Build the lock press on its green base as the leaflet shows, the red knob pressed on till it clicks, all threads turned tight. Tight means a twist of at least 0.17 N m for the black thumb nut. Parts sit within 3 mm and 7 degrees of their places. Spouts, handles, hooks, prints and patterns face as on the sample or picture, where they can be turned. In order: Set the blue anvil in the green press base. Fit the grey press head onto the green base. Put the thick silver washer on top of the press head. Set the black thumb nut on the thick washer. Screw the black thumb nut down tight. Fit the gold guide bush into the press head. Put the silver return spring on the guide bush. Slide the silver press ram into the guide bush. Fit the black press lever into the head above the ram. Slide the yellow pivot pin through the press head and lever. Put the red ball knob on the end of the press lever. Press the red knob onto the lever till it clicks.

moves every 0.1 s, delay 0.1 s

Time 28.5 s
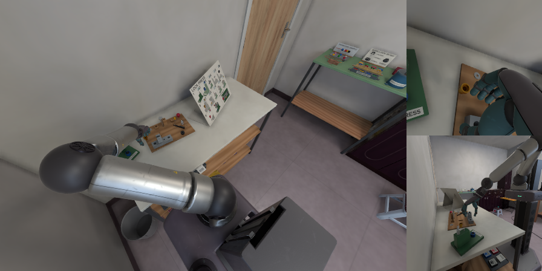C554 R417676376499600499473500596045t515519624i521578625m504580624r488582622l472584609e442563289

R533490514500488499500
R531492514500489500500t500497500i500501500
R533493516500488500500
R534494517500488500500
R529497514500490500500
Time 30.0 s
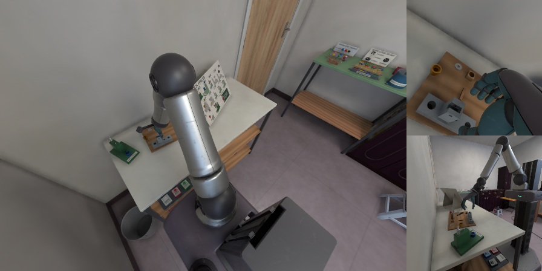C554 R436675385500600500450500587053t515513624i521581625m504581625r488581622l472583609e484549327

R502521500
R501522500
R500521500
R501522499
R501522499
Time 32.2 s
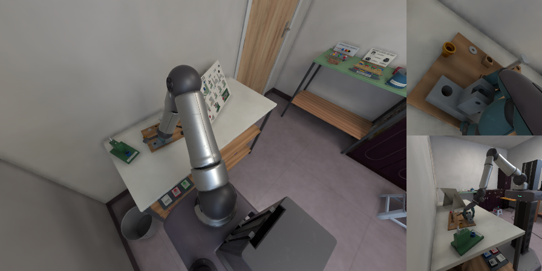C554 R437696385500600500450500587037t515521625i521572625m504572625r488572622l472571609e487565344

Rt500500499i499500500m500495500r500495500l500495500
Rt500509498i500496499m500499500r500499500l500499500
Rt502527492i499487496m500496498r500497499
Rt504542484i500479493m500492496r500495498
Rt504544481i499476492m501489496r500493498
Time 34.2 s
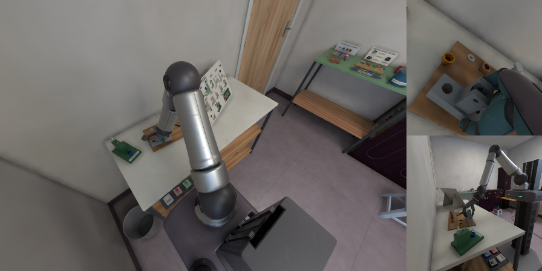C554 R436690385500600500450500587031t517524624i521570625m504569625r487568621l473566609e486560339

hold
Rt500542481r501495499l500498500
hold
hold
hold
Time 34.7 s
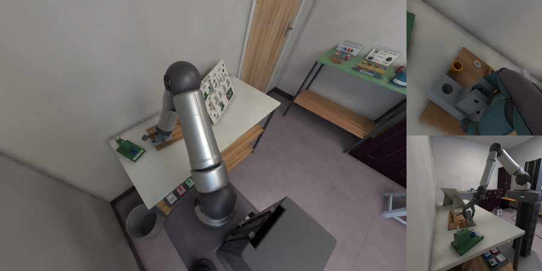C554 R437690385500600500450500587031t516524624i521570625m504569625r488568622l472566609e486560339

hold
hold
hold
R497493498500495500500
R492488497500489500500
R486483496500483500500
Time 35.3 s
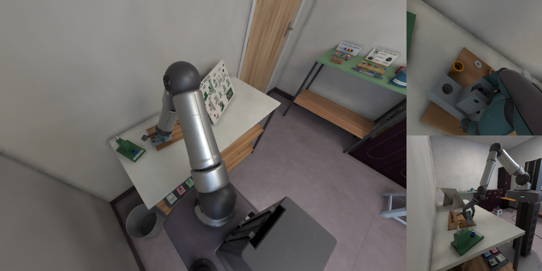C554 R436690384500600500449500586031t516524624i521570625m504569625r488568622l472566609e487560339

R484483495500480501500
R481484495500478501500t499542481i499475491r500494498l501498499
R482485495500477501500
R481486495500476500500
R482486494499476500500
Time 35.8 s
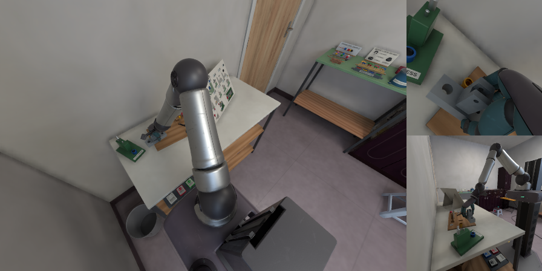C554 R428683383500600500424500565031t516524624i520570625m504569625r487568621l473566609e494559340

R482486494499477500500
R481486494499477501500
R481487494500477501500
R481488495500477501500
R481488494500477501500
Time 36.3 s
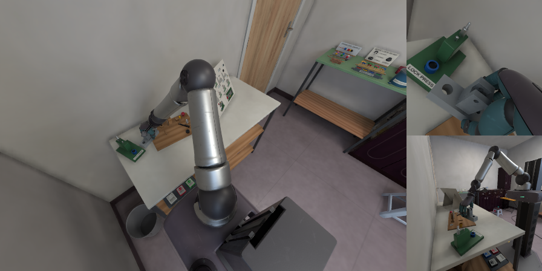C554 R420678380500600499406500535031t515524624i520570625m504569625r487568621l473566609e498562344

R481487495500477500500
R482488494499477500500
R481488494499477500500
R481489494499476500500
R481488494500476501500e489514508
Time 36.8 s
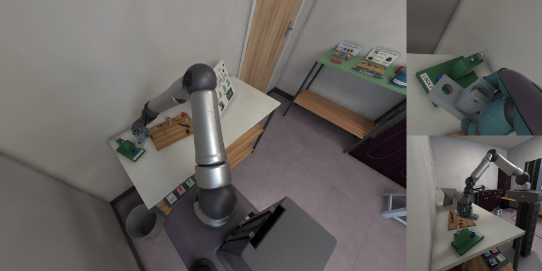C554 R412674378501600499400501504031t515524624i520570625m504569625r487568621l473566609e499566347

R481488494500477500500e486515507
R481488494500477500500e485516507
R481489494500477500500e483518507
R482489495500477500500e481519507
R481489494499477500500e478520505
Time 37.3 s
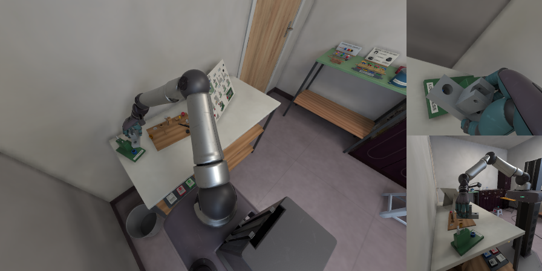C554 R403669376501600499406501465031t515524624i520570625m504569625r487568621l473566609e492574351

R481489494499477500500e475521504
R481490494500477500500
R481490494500477500500
R481491494500477500500
R481491494500477500500
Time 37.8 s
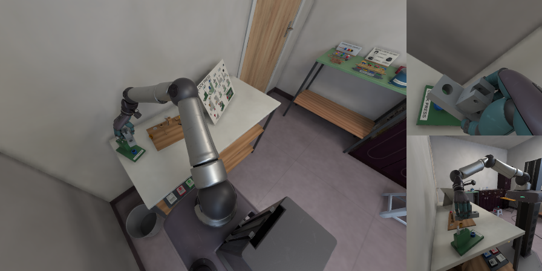C554 R395666374501600499422501438031t515524624i520570625m504569625r487568621l473566609e483581352

R482492494500477500500
R482493494500477500500
R484496495499480500500
R487498495500483499500
R493500497500490499500
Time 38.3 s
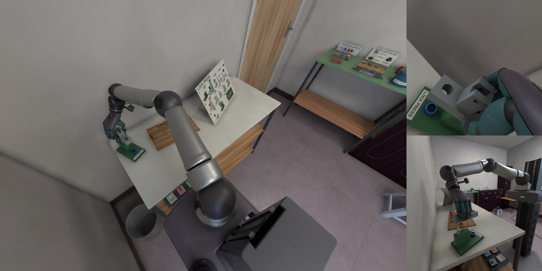C554 R386663372501600499450500414031t515524624i520570625m504569625r487568621l473566609e466595349

R498499498500495500500
hold
hold
hold
R500503499500501499500
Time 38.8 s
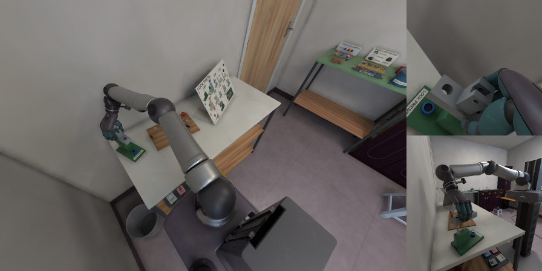C554 R385664372502600499456500410031t515524624i520570625m504569625r487568621l473566609e463597348

R499506499
R500508499500501499500t499542482l500498500
R500506499
R501506499
R502507499
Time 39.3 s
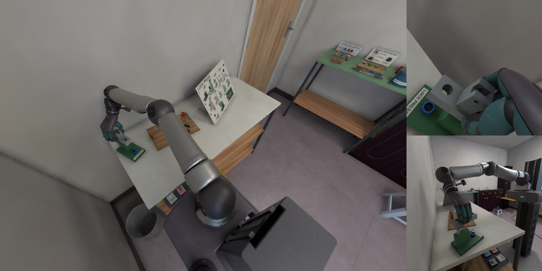C554 R384667372503600499455501411031t515523624i520570625m504569625r487568621l472567609e462599348

R502509499
R502510499
R501511499
R501510500
R501510500
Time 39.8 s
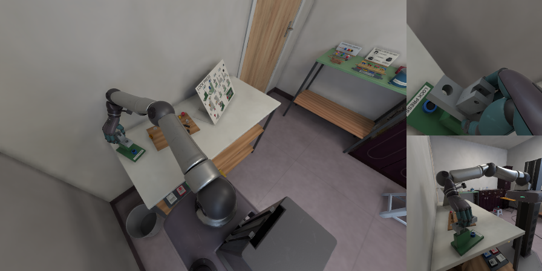C554 R384672371503600499455501411031t515523624i520569625m504569625r487568621l472567609e462601348

R501512500
R501514500
R500513501
R500509500
hold
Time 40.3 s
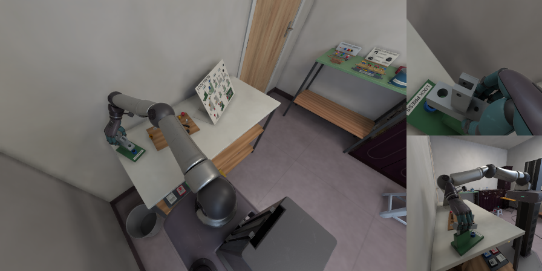C554 R384675372502600499455500411031t515523624i520570625m504569624r487568621l472567609e461603349

hold
R501502500t505543481i500476492r500495499
R501497500
R501490501
R501484500
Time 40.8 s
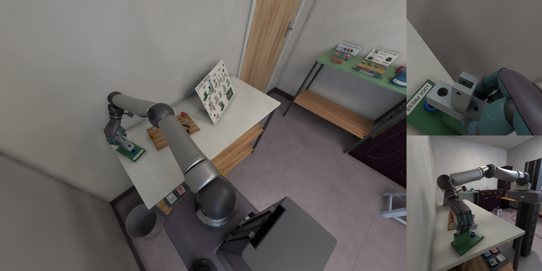C554 R384674372503600499455501411031t516524624i520570625m504569625r487567621l473566609e461603348

R502479499
R502478498
R502479499
R501482500
R501487499
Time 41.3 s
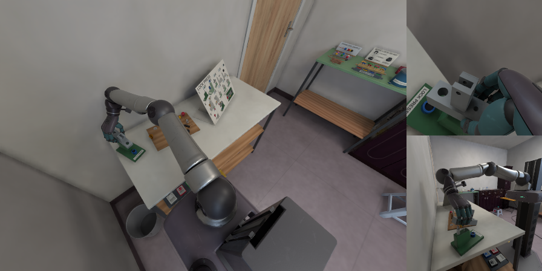C554 R384667372503600499455501411031t516524624i520570625m504569625r487567621l472566609e462598348

R502493499
hold
hold
hold
R508498497t502543480i500475491r501495499
R517499493
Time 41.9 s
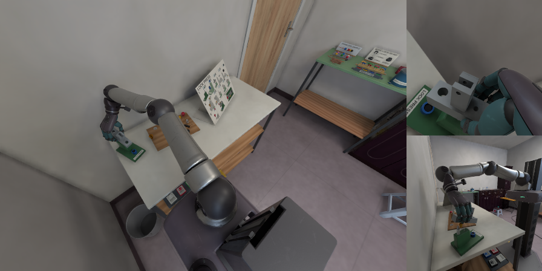C554 R384665371503600499455501411031t516524624i520570625m504569625r487567621l472566609e463597348

R531505488
R542513483
R550521480
R553525478
R554529478
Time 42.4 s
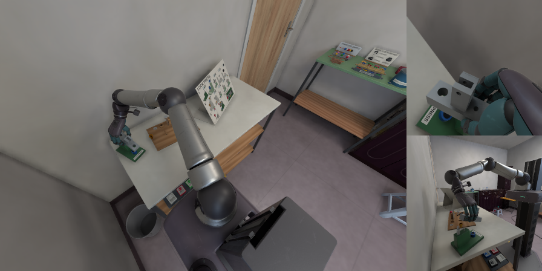C554 R396670366503600500455501411031t516524624i520570625m504569625r488568621l472566609e476587352

R554531477
R550532479
R544530481
R533525486t501543481l501498500
R522519491
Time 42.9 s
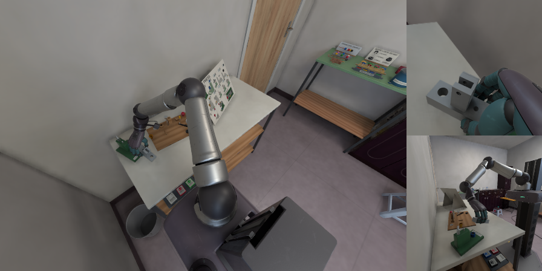C554 R418683357503600500455501411031t516524624i520570625m504569625r488568621l472566609e492581355

R511511495
hold
hold
hold
R501502500
R501506500
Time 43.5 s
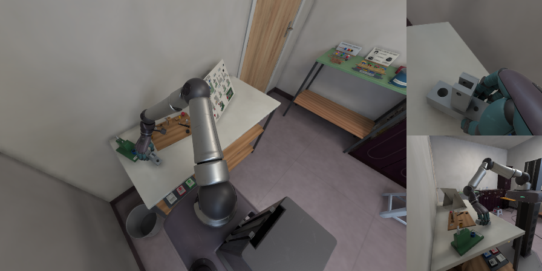C554 R423689355503600499455501411031t515524624i520570625m504569625r488568621l473566609e495582356

R501510499
R500511499
R500511499
R501512500
R501512500
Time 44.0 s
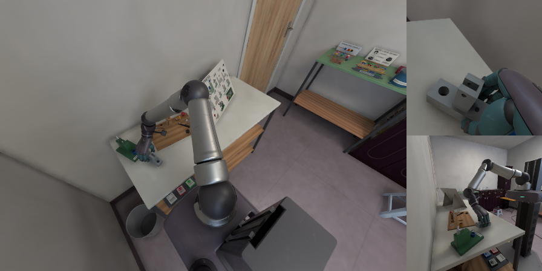C554 R423694355503600499455500411031t515523624i520570625m504569625r488568622l473566609e494586357

R501511499
R501508499
hold
hold
hold
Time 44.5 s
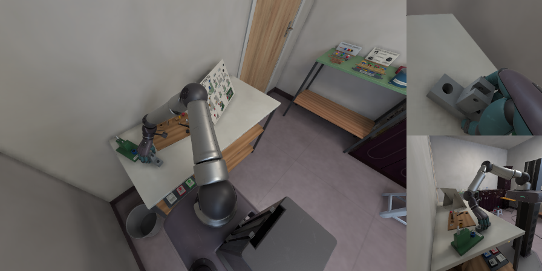C554 R423698355503600499455500411031t515523624i520570625m504569625r488568622l473566609e493588358

R500492500
R498482501
R488470505
R477462509
R465458513501499500500
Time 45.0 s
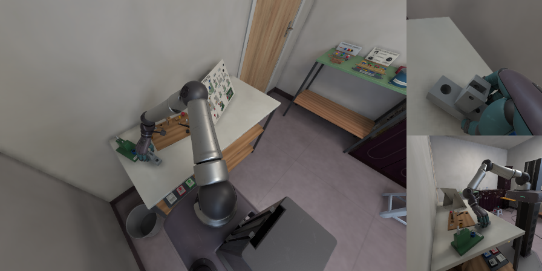C554 R420690356503600499455501411031t515523624i520570625m504569625r488568621l473566609e492584356

R458456516
R454456518500499500500
R453458519
R452461519
R452464519500499499500
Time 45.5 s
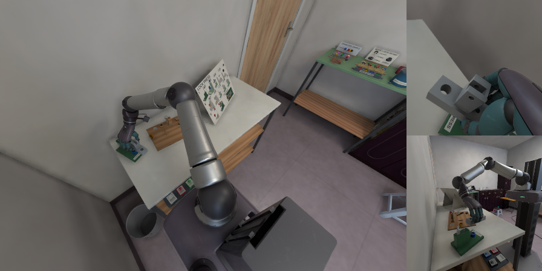C554 R403674364503600499456501410031t515523624i520570625m504569625r488568621l473566609e482584353

R456470518
R462478516
R473489512500500500500
R482498508
R491502504
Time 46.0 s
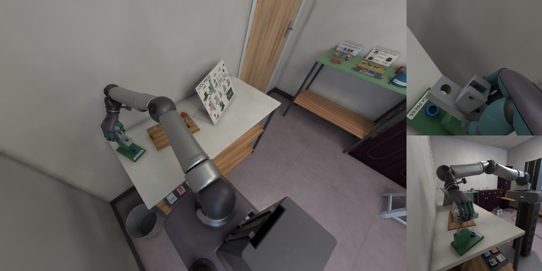C554 R385664371504600499457501410031t515523624i520570625m504569625r488568621l473566609e462597348

hold
Rr500494498l499498500
hold
hold
hold
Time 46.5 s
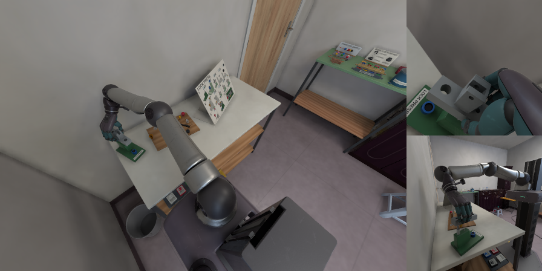C554 R384665372504600499457501410031t515523624i520570625m504569625r487567621l472566610e460600347

Ri500476492l500500499
R502497499
hold
Rl500498500
R502498499
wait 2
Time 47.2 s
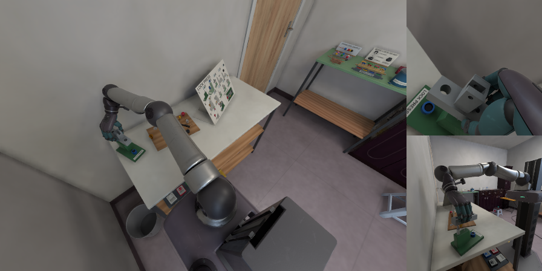C554 R384665372504600499457501410031t515523624i521570625m504569625r487568621l472567609e461599347

R501500499498500497500
R500502500496500494500
R500504500494500493500
R502503499496500494500
R504502497
hold
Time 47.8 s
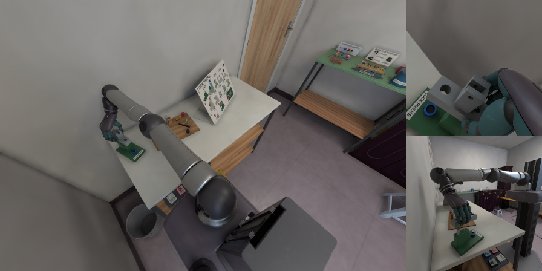C554 R384667372511599493456499410031t515523624i521570625m504569625r487568621l472567609e450615340

hold
hold
hold
hold
R501497501500505501500
R500496503501511502500
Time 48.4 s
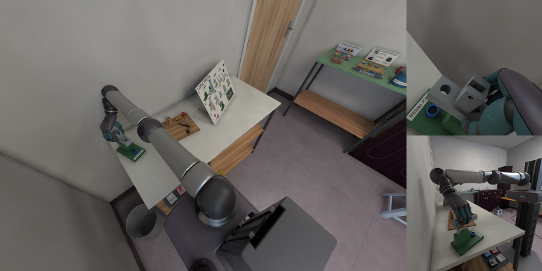C554 R384667372512599493456499410031t515523624i521570625m504569625r487568621l472567609e450614341

R499494505502517503500
R498493505502520503500
R496493507502522504500
R493494509503523504500
R491495513503523503500t501543481l501497500
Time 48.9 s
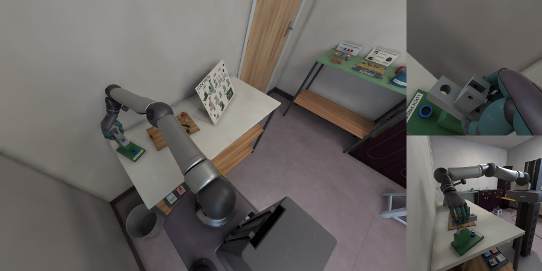C554 R382666374507600493437499422031t515523624i521570625m504569625r487568621l472567609e462600348

R488495515504523503500
R486496518504523503500
R486496518504522503500
R487498516503520502500
R489500513503517502500
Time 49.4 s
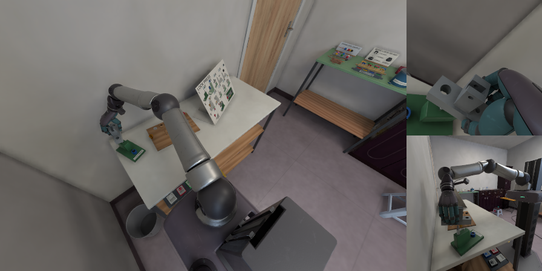C554 R376665382501600498413500451031t515523624i521570625m504569625r487568621l473566609e468592349

R493503508
R498506503501505501500
R500508501
R501509500
hold
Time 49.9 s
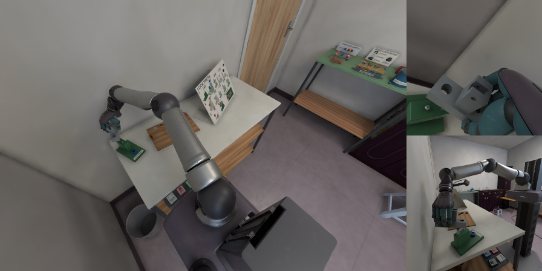C554 R373667385500600500407499462031t515523624i521570625m504569625r487568621l472566609e467593349

R502505499
Ri499475492m500487495r501493498l500501500
hold
Rt504542482l499501500
hold
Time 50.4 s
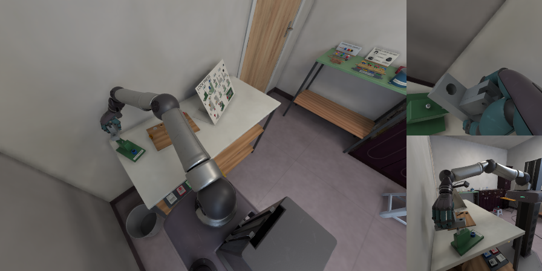C554 R373668385500600499407499462031t512524624i520570625m504570625r487569622l473566609e467593350

R501502498
R501503498
R501504498t506542482
hold
R502503498
R502501498
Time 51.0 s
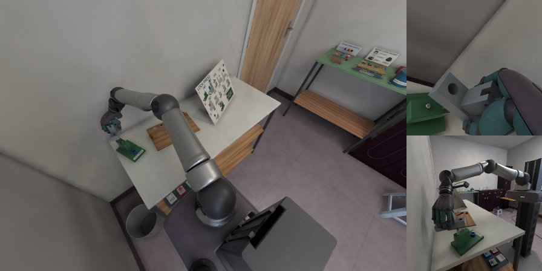C554 R373669385500600499407499462031t513524624i520570625m504569625r488569622l472565609e467594350

R502495498
R502488498
R504483495501496500500
R508482492501491501500
R512486488501485501500
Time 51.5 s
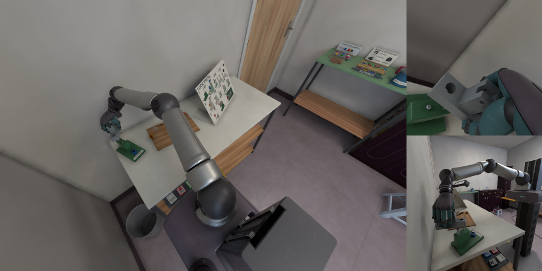C554 R374667384500600500408500461031t514524624i520570626m504569625r488568621l472565609e468592349

R515493485500481501500
R516497484500479501500
R517498483500478501500
R517499484501478501500
R515499484500478501500
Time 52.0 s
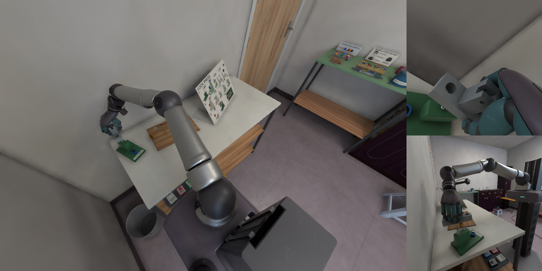C554 R379664378498600501422499438031t514524624i520570626m504569625r488568621l472565609e470590350

R514499486500479501500
R512500487500479501500
R511500489500481501500
R509500491500484501500
R506499495
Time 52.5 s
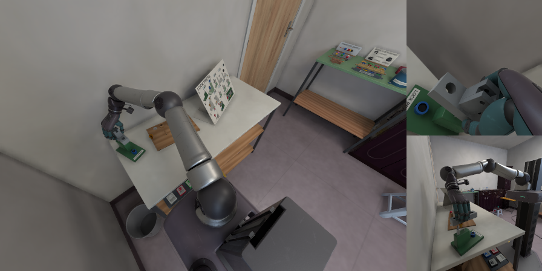C554 R384664372496600500447498415031t514524624i520570626m504569625r488568621l472565609e470592351

R504498497500496500500t506542481m501487494r500494499
R502498499
hold
hold
R500501500501497501500
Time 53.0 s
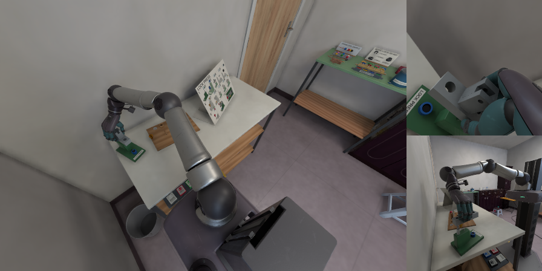C554 R385664371496600500452498412031t516523624i520570626m504569625r487567621l472565609e469592350

R499504500502494502500
R498508499502494502500
R499511499t503542481
R500512499
R501510500
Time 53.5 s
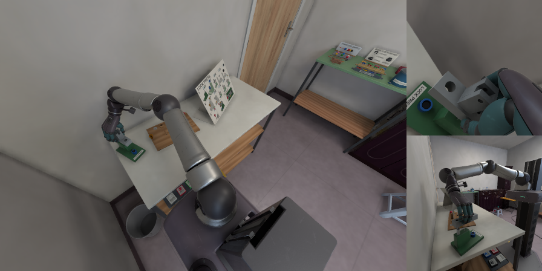C554 R384668371494600502458499409031t516524624i520570626m504569625r487567621l472565609e468595350

R501506500
hold
hold
R502498499
hold
Rt502542482i500474491r501494498
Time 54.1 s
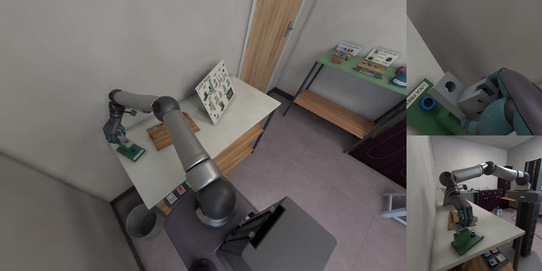C554 R384671371494600502458499409031t516524624i520570626m504569625r487567621l472565609e467597350

hold
R501499499500498499500
R501500499500497499500
R501502499
R501502500
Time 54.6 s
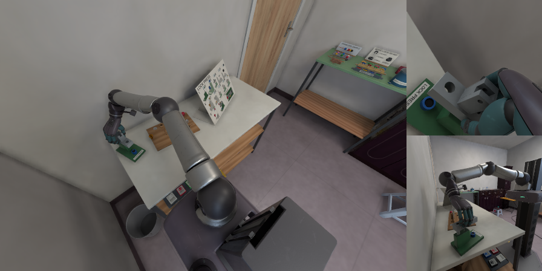C554 R384671371495600502460500409031t516523624i521570626m505569625r488567621l472565609e466597350

R502502500
R502502500
Rr500495499
hold
hold
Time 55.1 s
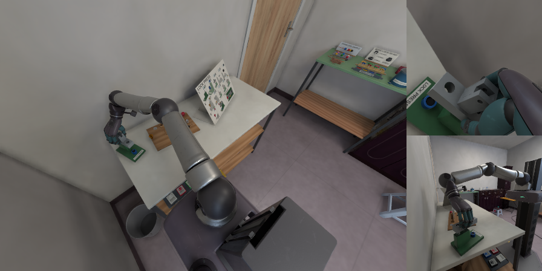C554 R384673372495600502460500408031t515523624i521570626m505569624r488567621l472565609e466599350

hold
R501500499500501500500
R501502498
R501504499
R501505499500501500500
R501506499
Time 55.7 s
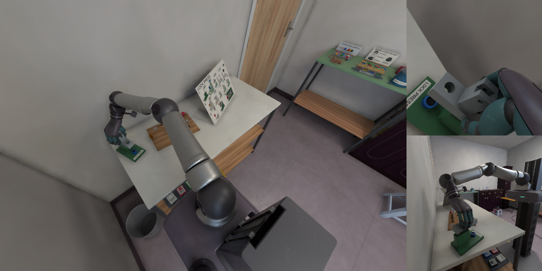C554 R384674371495600502459500409031t515523624i521570626m505569624r488568621l472565609e466599350

R502506499
R502506499
R502505499
R501503499
hold
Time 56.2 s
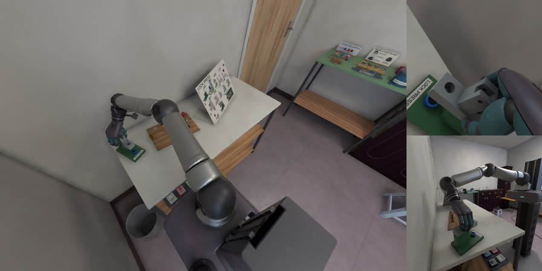C554 R384677371495600502458500409031t515523624i521570626m505569624r488568621l472565609e466600351

hold
R501500499t501533489i499480494m500491497r501496499
Rt500512498i499493499m500497499r500499500
Rt500499500i500501500m500501500r500501500l500501500
Rt500497500i500503500m500503500r500503500l500504500
Rt500496499i501505500m500505500r500505500l500506500
Rt500487499i500513499m500515500r500513500l500515500
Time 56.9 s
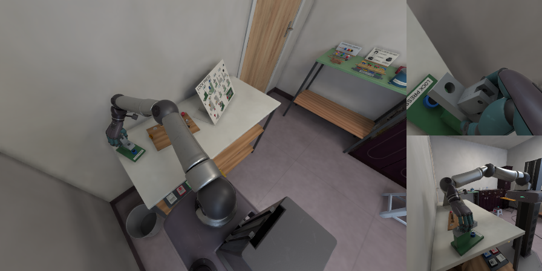C554 R384678371495600502458500409037t515520624i521572626m504571625r488569621l472568609e465601351

Rt500490500i500510500m500510501l500514500
Rt500495500i500505499m500505500l500511500
Ri500499500
Rt500502500
hold
hold
